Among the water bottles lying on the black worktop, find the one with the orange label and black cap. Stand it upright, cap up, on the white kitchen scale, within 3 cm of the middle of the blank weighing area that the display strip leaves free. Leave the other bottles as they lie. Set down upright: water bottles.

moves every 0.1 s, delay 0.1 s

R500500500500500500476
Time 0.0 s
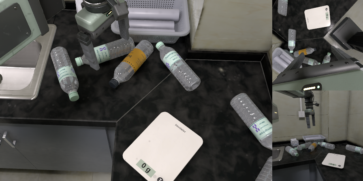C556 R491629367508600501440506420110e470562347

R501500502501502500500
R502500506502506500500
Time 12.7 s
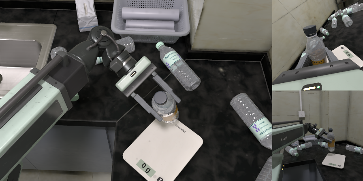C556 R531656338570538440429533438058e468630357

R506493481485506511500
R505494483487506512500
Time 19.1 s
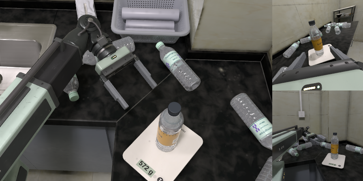C556 R511665355562534429424500434100e459643380

hold
hold
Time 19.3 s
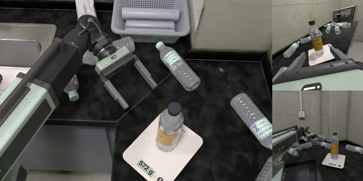C556 R511665355562534429424500434100e459643380

done
